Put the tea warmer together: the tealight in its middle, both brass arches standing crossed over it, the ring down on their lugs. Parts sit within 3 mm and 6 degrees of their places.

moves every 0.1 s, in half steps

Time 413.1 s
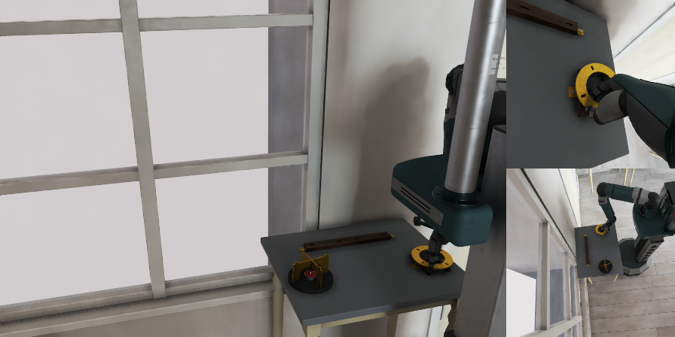C522 R639710555480594473537533587013t514552618i523580626m504579626e647566563

Rt507518489
Rt509518489
R500502502498500500500t510517489
R500502504492500501500t511517489
R500500506482500503500t511517490
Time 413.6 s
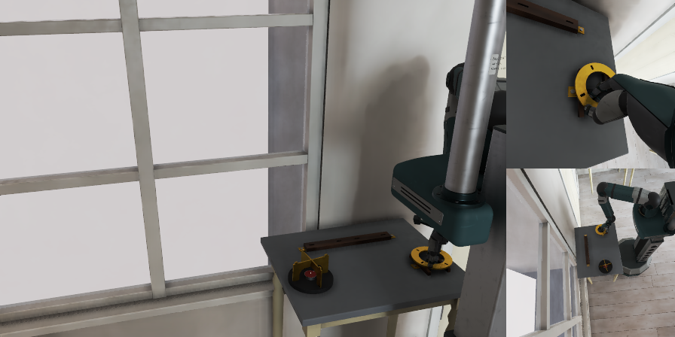C522 R639710555479593470537536586012t517552618i523580626m504579626e647565563

R501496508473500506500i499489499
R501494512469500506500
R503492512467500506500
R503492510469500506500t499515491
R503490510478500504500t495513493i499489499
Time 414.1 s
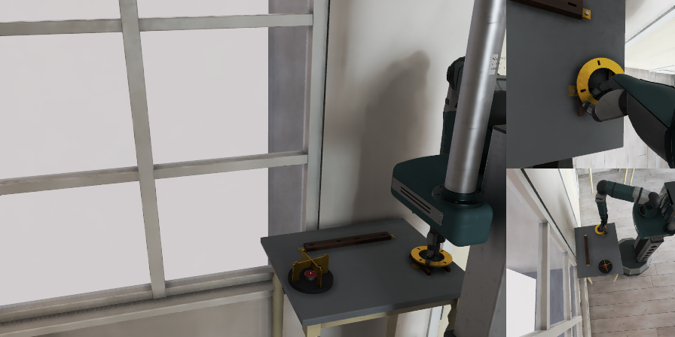C522 R639708556475580446534560573007t524556617i523580626m504576625e647561563

R502480506488500503500t494511493
R500470502t495511494
R500468500500498500500t497510494m500499500
R500472500
R500482502
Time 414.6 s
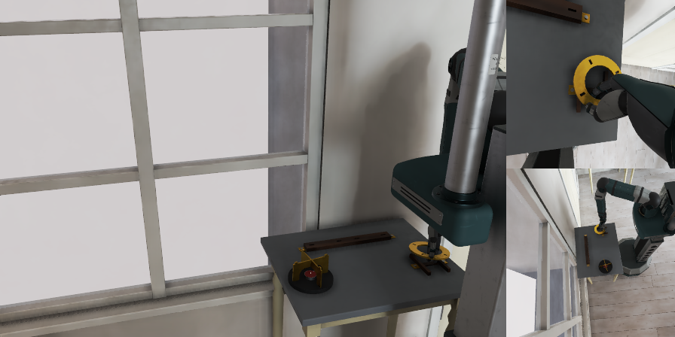C522 R640701557474576441533565569008t516557617i522580626m504579626e646555562

hold
R500498500
hold
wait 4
R498488500
R490478497504498498500
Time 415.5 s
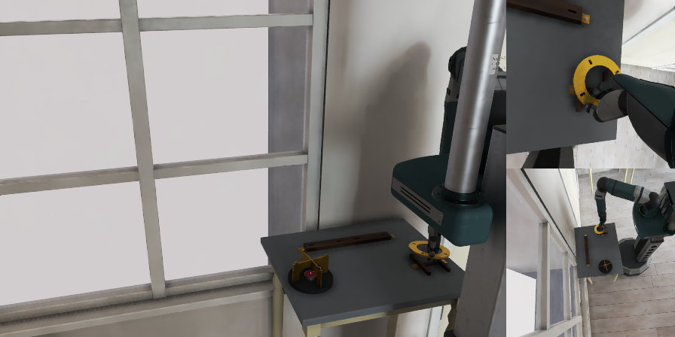C522 R639700557474576441533565569008t516557617i522580626m504579626e646553562

R475470492504488498500
R455466483504476500500
R436466477504470498500
R422470474506466498500
R416476473506466498500
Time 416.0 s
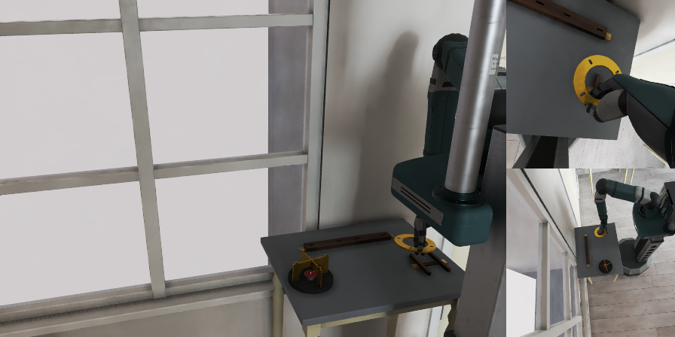C522 R626693552487578439517562576008t516557617i522580626m504579626e632545562

R416480473504466500500
R414482473504468500500
R414484475506468500500
R413486477506468500500
R411488477506470500500
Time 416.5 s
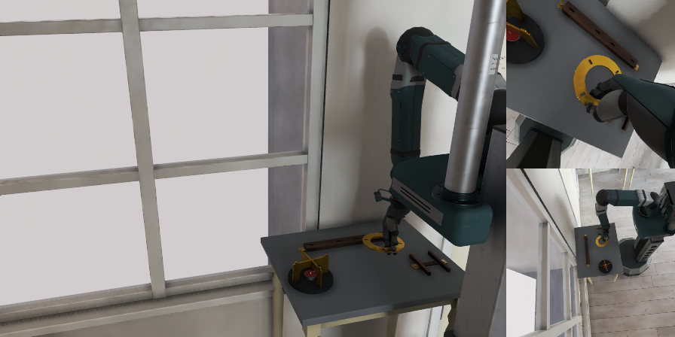C522 R604688545506580441492559580008t516557617i522580626m504579626e606541557

R411488479506470500500
R411488479504470500500
R409490481504468502500
R409494481506468502500
R409494483506468502500
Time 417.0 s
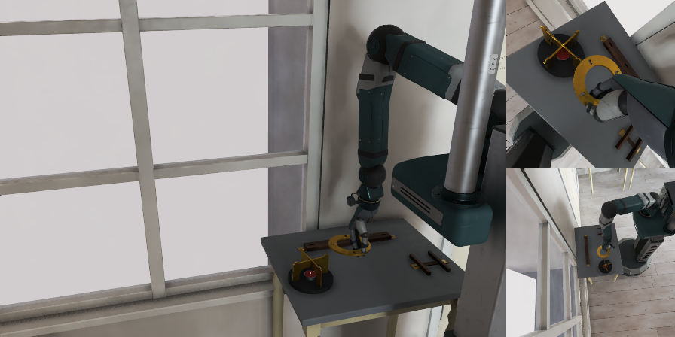C522 R580686540521582447468557576008t516557617i522580626m504579626e583539545

R411496483506468502500
R413498485506468502500
R421500488506468502500
R439506489506476502500
R458514493504486502500
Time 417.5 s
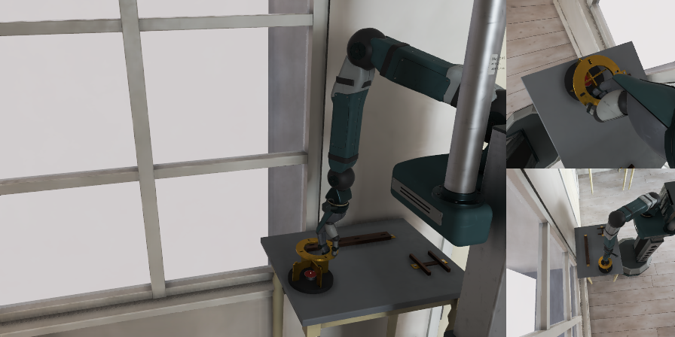C522 R559687536534584457447554565008t516557617i522580626m504579626e570540534

R480518496
R494518500
R500512500
hold
hold
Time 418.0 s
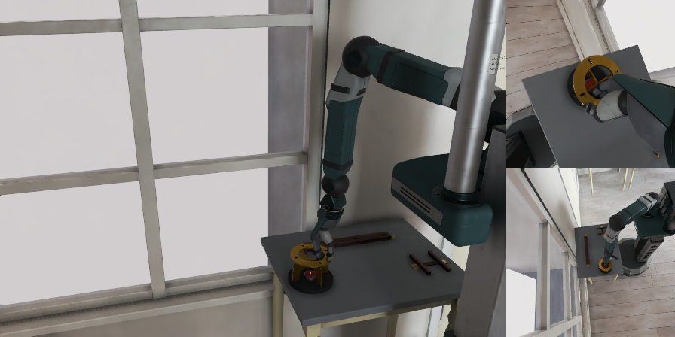C522 R557691536534584458445554564008t516557617i522580626m504579626e568544533

hold
R500498500502500502500
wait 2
R500500500
R500502502
R500502502
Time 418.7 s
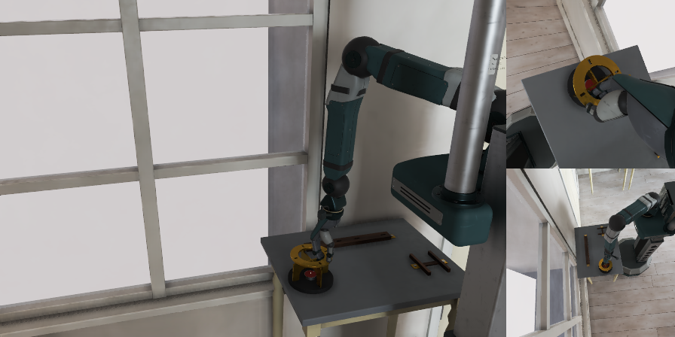C522 R557691536534584458445554564008t516557617i522580626m504579626e568544533

R502504500500502500500
R500504500
R500504500
hold
R500502502
